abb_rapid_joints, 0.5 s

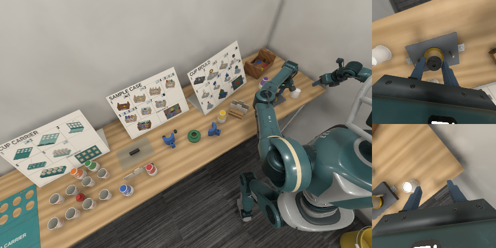R joints 78 55 -81 96 -115 72 45, 570 -300 114, 42 -2 -90, -4 -100 1, 63. L joints 83 -7 -88 41 -97 86 -134, 565 -39 72, 0 0 -100, 5 100 0, 41. Torso joints 366. Base. Camera -109 512 936, 52 3 -85, -8 -99 -8
T_ROB_R: MoveAbsJ [78.0,55.3,-80.7,95.8,-114.6,72.1,44.9], vmax, fine, tool0;
T_ROB_R: g_MoveTo 63.4;
T_ROB_L: MoveAbsJ [82.6,-7.0,-88.2,41.4,-96.6,86.5,-134.4], vmax, fine, tool0;
T_ROB_L: g_MoveTo 40.7;
Set_torso [365.7];
Set_base [0.0,0.0,0.0];

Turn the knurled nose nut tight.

T_ROB_L: MoveAbsJ [82.3,-6.8,-87.4,41.7,-97.5,86.6,-73.5], vmax, fine, tool0;
Set_base [0.0,0.1,0.0];
